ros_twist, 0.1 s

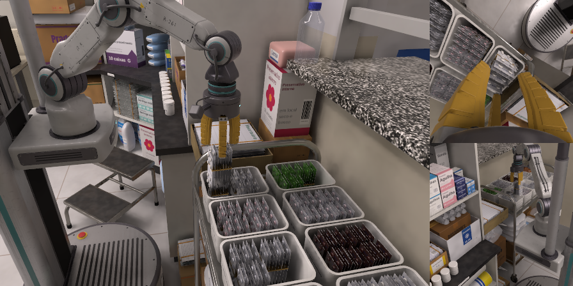R 475 -307 229, 0 0 -100, -79 61 0, 59. Camera 325 -946 623, 18 84 -50, 98 -20 1

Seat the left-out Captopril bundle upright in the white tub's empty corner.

twist: {linear: {x: 0.009, y: -0.005, z: -0.012}, angular: {x: 0.00, y: 0.00, z: 0.00}}
gripper: {position: 0.055}
